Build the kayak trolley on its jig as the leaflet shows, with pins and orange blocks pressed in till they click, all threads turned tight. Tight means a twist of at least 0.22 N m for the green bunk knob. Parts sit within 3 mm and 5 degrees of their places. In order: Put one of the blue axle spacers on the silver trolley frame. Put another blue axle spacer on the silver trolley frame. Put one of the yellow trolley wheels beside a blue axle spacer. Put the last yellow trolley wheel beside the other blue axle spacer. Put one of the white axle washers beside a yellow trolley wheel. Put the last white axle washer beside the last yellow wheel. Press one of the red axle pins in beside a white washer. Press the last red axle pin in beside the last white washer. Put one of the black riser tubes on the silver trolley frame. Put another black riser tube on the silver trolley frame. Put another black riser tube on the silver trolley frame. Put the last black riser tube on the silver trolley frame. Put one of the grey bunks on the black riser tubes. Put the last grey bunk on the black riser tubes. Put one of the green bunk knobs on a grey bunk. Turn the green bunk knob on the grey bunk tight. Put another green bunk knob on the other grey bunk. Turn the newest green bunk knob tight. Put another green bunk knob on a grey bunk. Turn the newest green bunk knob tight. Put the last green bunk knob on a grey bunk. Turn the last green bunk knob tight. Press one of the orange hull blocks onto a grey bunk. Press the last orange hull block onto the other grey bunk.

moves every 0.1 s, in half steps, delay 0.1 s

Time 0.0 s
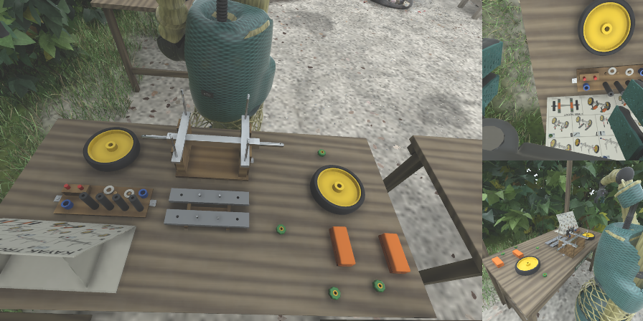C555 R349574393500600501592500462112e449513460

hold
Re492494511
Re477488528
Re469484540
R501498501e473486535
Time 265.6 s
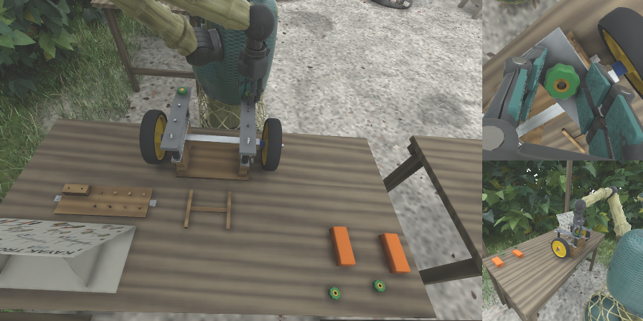C555 R518622410499600500580500440044e402544432

R501500504500396500500
R500502500500396500500e489548455
R500500500501394501500
R501500501501394501500e494544460
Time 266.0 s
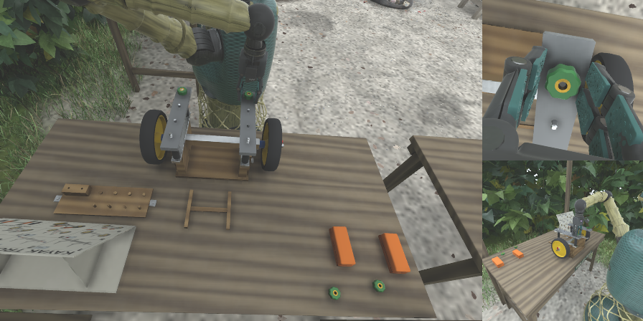C555 R518622411499600500600501505044e399554422

R503500500501396499500
R500500500501400499500
R500500500501404501500
R501500501500406503500
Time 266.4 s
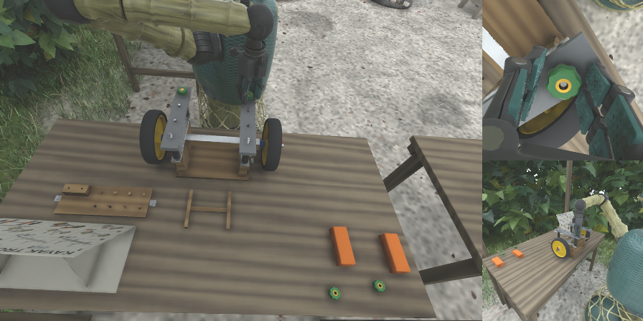C555 R518622411499600500569501573044e398562416

R503500500500402500500
R500500500501396499500e499538473
R499500501500394500500
R500500500500396500500e501536473
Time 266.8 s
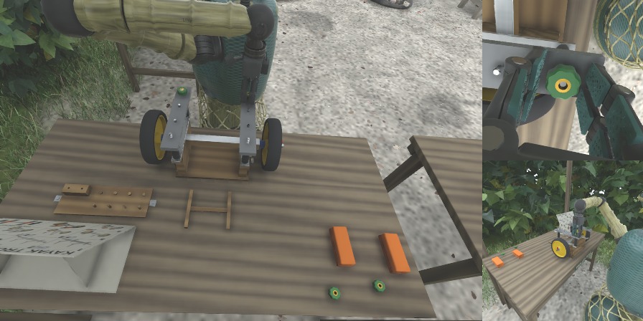C555 R518622410499600499489501599044e398569411

R501500501501396501500
R501502501501396501500e506536475
R501500501500394500500
R500500500500394500500e503534477
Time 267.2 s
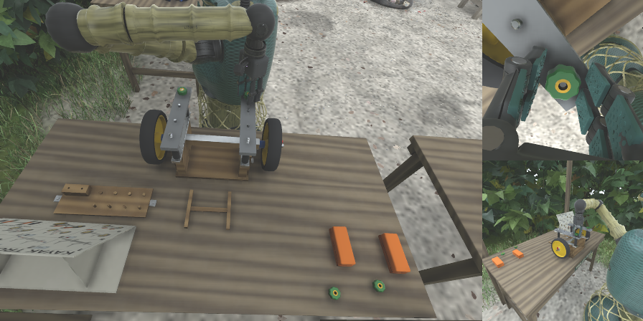C555 R518622411499600499428500569044e399577405

R500500500500394500500
R501500499501396501500e507532479
R501500501501396501500
R501500501501394499500e507536479
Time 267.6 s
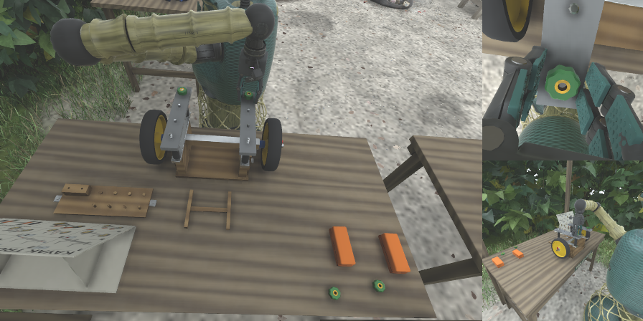C555 R518622411499600500400499497044e400583401

R500500500501394499500
R500502500500404500500
R501500501500420500500e510524484
R501498501501456501478
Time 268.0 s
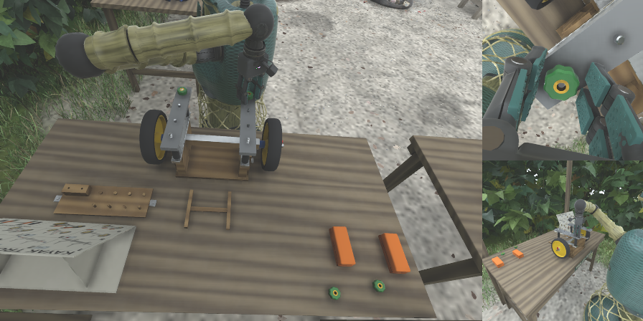C555 R518622411500600500427500432044e401590397

R500500500501510501500
R500500500500558500500
R500500500499588501500e493474516
R500500500499602501500
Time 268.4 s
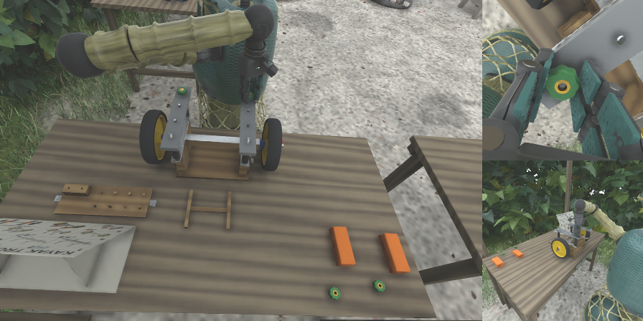C555 R518622411500600500409500459030e401587398

R501500501499606501500e493470518
R501500501499606501500
R501500501499606501500e494468520
R501500501499606501500
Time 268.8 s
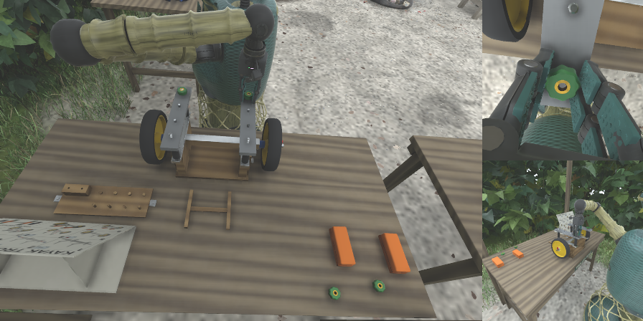C555 R518622411500600500407500537030e399580403

R501500501499604501500e497466520
R501500501499604501500
R503500500499606501500e499466521
R503500500499606501500
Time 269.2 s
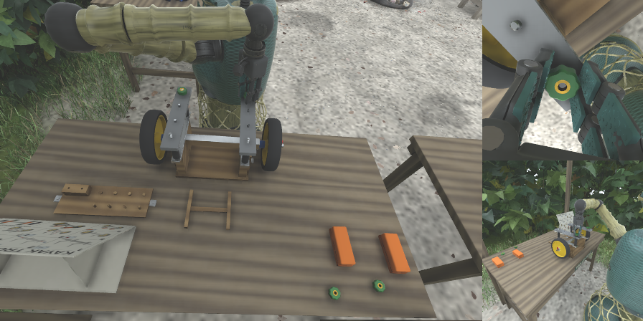C555 R518622411500600500461500592030e398573408

R503500500499606501500e501464524
R503500500499606501500
R503500500499606501500e503462525
R503500500499606501500
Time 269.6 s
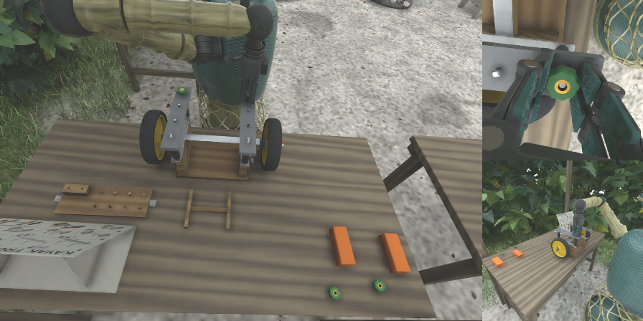C555 R518622411500600500539500592030e398566413

R503500500499606501500e504462527
R503500500499606501500
R503500500499604501500e507458533
R501500499499604501500
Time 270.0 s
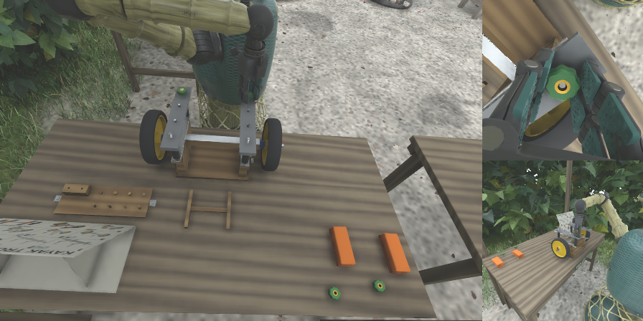C555 R518622411500600500596500527030e398557420

R501500499499606501500e510454538
R501500499499606501500
R501500499499606501500e516452541
R501500499499604501500
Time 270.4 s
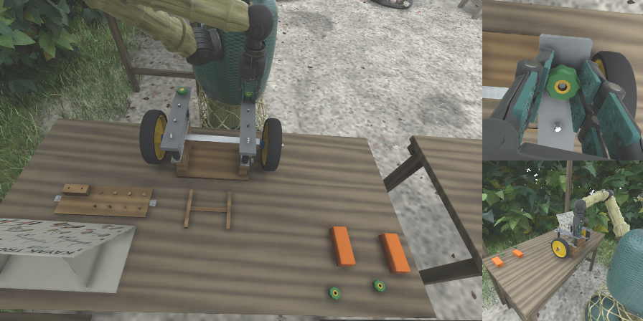C555 R518622411500600500591500459030e400548429

R501500499499604501500e521446549
R501500499500598503500e517464534
R501500499500582503500e508486511
R501500499499556501500
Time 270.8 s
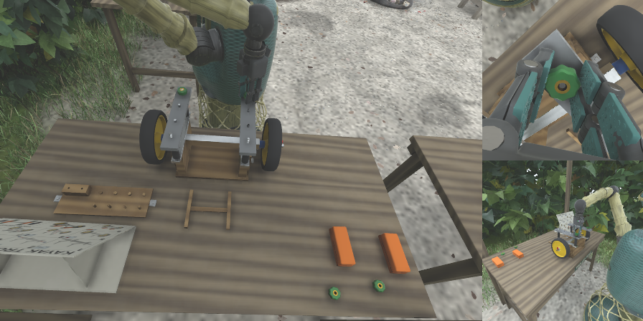C555 R518622411500600500542500409030e403540436

R501500499500526503500
hold
R501500499500500500500
hold
hold
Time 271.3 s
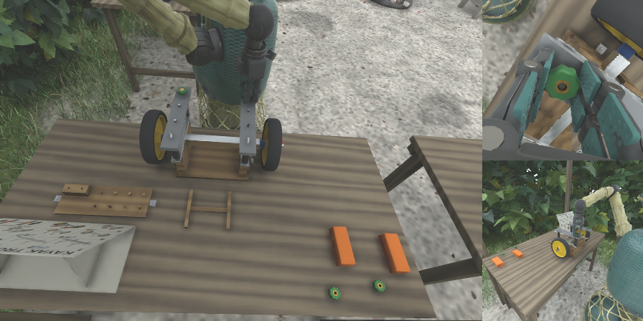C555 R518622411500600500530500405030e404539437

R500500500500500500500
hold
hold
hold
R500500500500500500500
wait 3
R500500500500472500514
R501500499501442501500e490530467
R501500499501418501500
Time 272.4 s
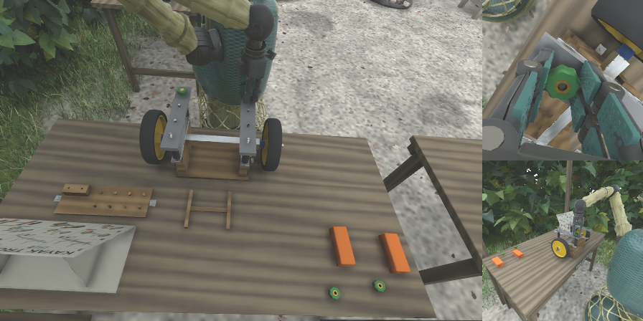C555 R518622411499600500549500413044e403542434

R501500499500402500500e486548452
R501500501500396500500
R499502501500396500500e489548455
R501500501501396501500
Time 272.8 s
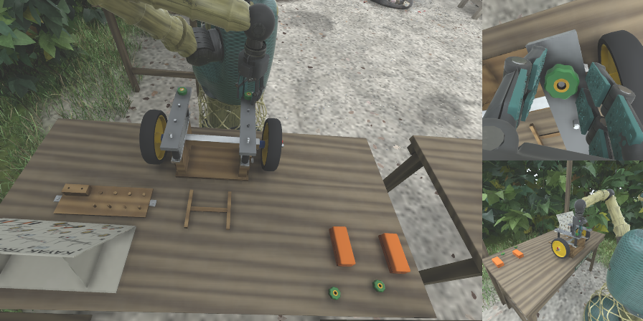C555 R518622411499600500592500462044e400552425

R500500500501394501500e494546460
R500500500501394499500
R500500500501396499500e496544465
R501500501500396500500
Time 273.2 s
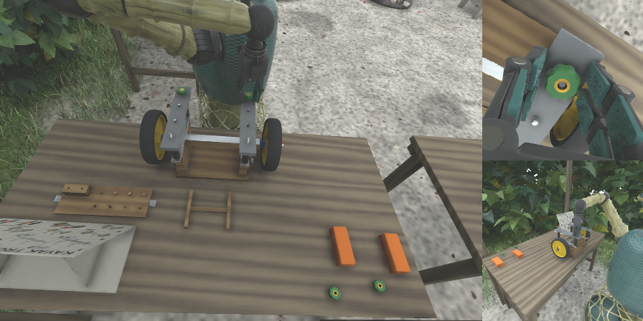C555 R518622410500600500592500540044e398561417

R503500500501394501500e503538469
R501500501501394501500
R500500500500396500500e501536473
R500500500500396500500
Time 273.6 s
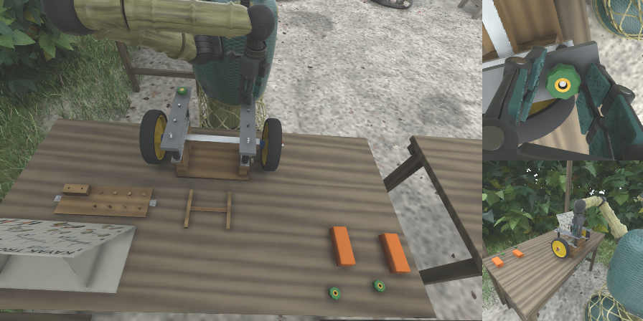C555 R518623411499600500536500593044e398569410

R500500500500394500500e503536475
R501500501500394500500
R501502501501396501500e506534475
R501500501501396501500
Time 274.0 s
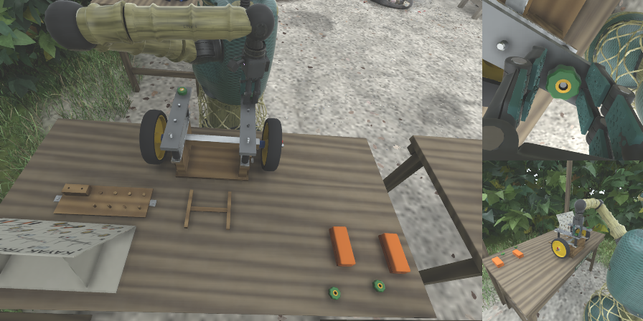C555 R518622411500600499458500591044e399576405

R501500499500394500500e506534477
R500500500500394500500
R500502500501396501500e504534479
R501500501501396501500
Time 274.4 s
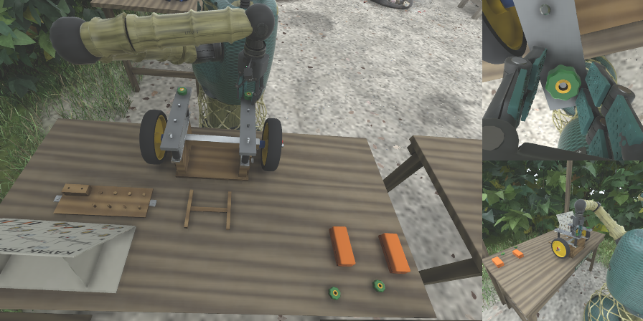C555 R518622411499600499403500525044e400583401

R501500501500394500500e507532482
R500500500501394499500
R500500500501398501500e506532480
R500500500501414501500
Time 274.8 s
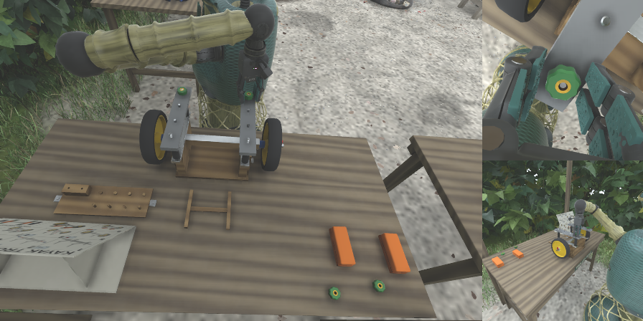C555 R518622410500600500414500448044e402590397

R501500501500438500478
R501500501500488500500
R501500501500540500500e499492504
R500500500500578500500
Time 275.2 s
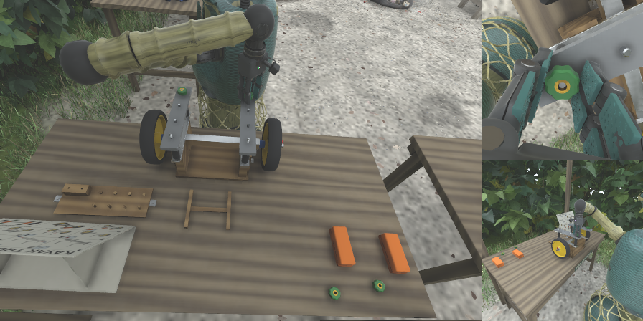C555 R518622411500600500425500433031e402591396

R500500500500598500500e494472517
R500500500500606500500
R501500501500606500500e493470518
R501500501499606501500
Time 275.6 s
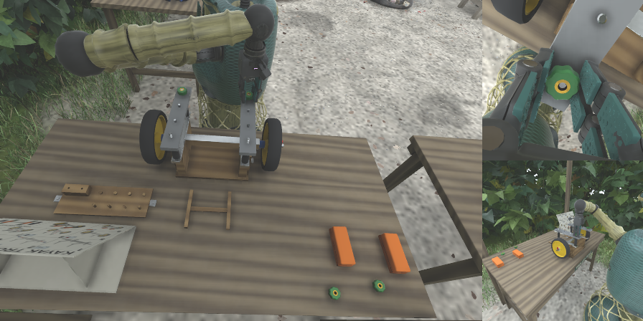C555 R518623411500600500400500500030e400585400

R501500501499606501500e496468518
R503500500499606501500
R503500500499606501500e497466520
R503500500499606501500
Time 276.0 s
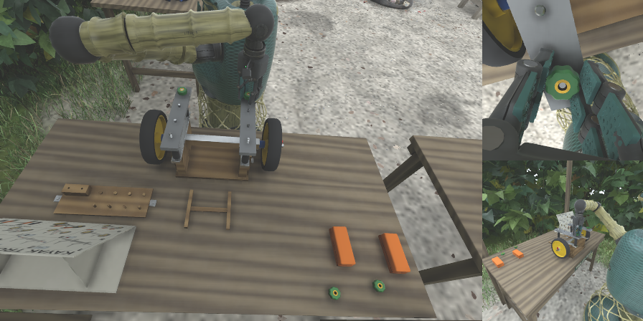C555 R518623411500600500437500578030e399578404

R503500500499606501500e497468520
R503500500499606501500
R503500500499604501500e500464523
R503500500499604501500
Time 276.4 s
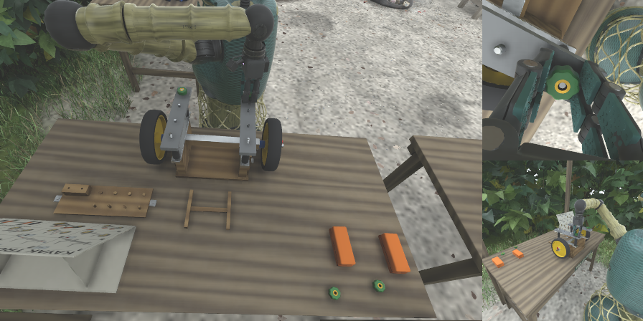C555 R518623411500600500502500600030e398571409

R503500500499606501500e503464525
R503500500499606501500
R503500500499606501500e504460527
R503500500499606501500
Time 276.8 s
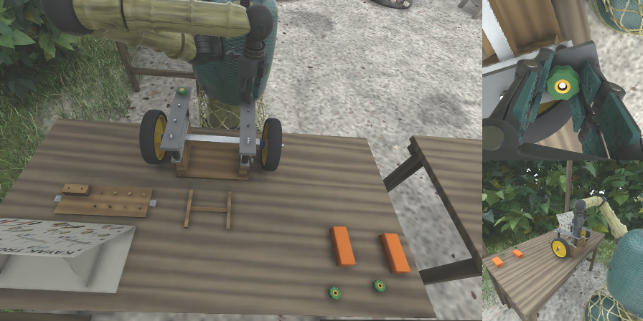C555 R518623411500600500580500561030e398563415

R503500500500606503500e507458530
R501500499500604503500
R501500499500604503500e510456535
R501500499500606503500
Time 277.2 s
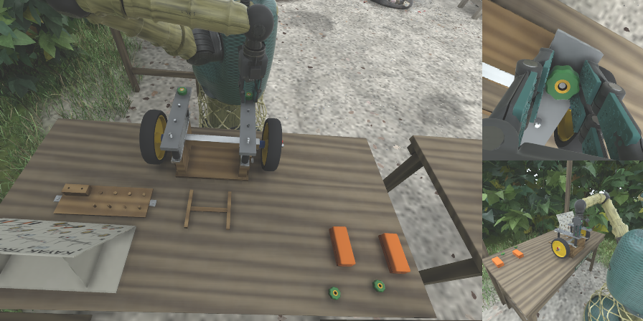C555 R518623411500600500600500496030e399555423

R501500499500606503500e514452540
R501500499500606503500
R501500499500602503500e518450544
R501500499500588503500
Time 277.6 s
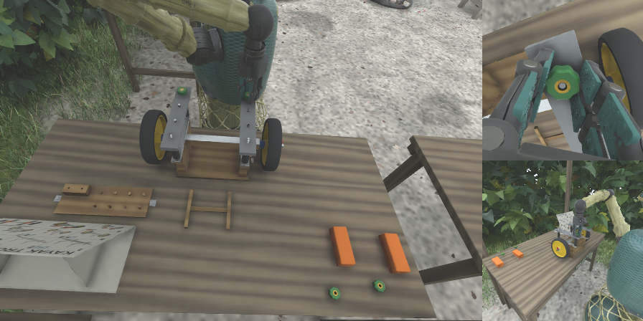C555 R518623411500600500560500420030e401544432

R501500499501568501500e517466531
R501500499501538501500
hold
hold
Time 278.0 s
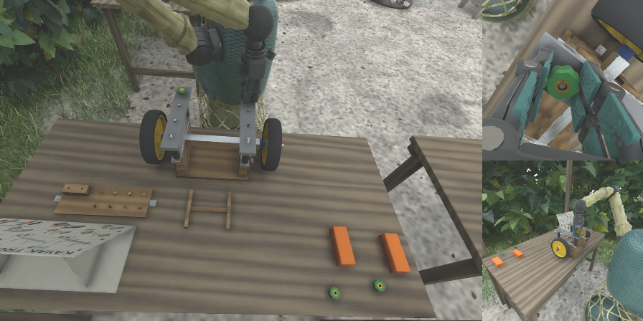C555 R518623411500600500531500405030e403539437

R500500500500500500500
hold
hold
hold
R500500500500500500500
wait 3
R500500500500494500514
R500500500501472501500
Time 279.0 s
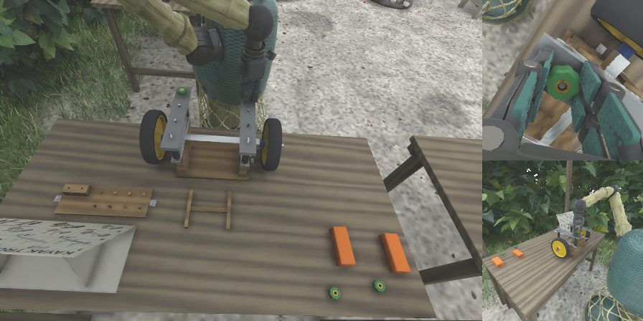C555 R518623411500600500531500405030e403540437

R501500499501446501500e493526470
R501500499500420500500e487542456
R500500500500404500500
R501500501500396500500e487548453
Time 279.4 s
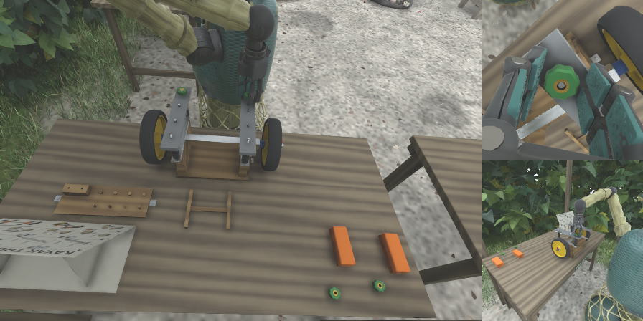C555 R518623410499600500577500436045e401547429

R501500501500394500500
R500502500501396501500e491548458
R501500501501396501500
R503500500500394500500e496542465
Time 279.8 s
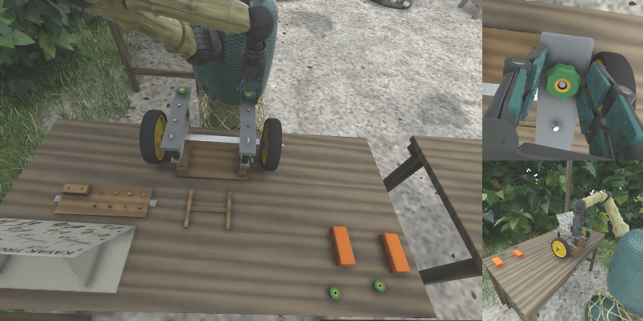C555 R518623411499600500600501501045e399557420

R501500501501394499500
R500500500503396500500e496542467
R500500500500396500500
R503500500500394500500e501538470
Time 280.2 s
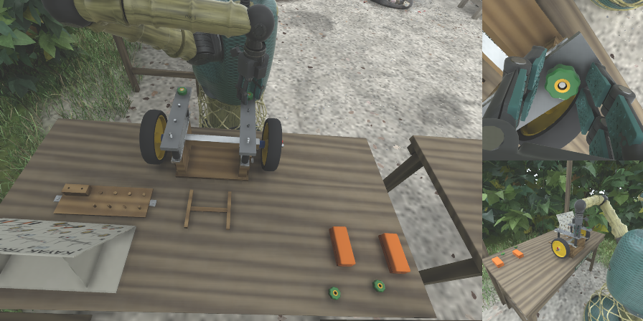C555 R518623411500600500570500572045e398566413

R501500501500394500500
R500502500500396500500e501536473
R500500500501396501500
R500500500501394501500e504534476
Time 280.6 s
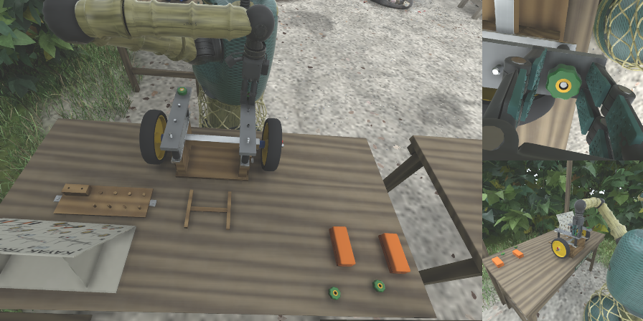C555 R518623411499600500487500599045e399573408

R501500501500394500500
R500500500500396500500e504534476
R500500500500396500500
R501502501501394501500e506534477
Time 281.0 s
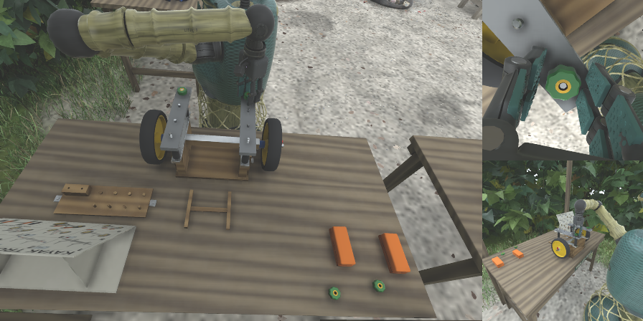C555 R518623411500600499427500568045e399580403

R501500501501394501500
R500500500500396500500e507532482
R500500500500396500500
R500500500501394499500e507534482
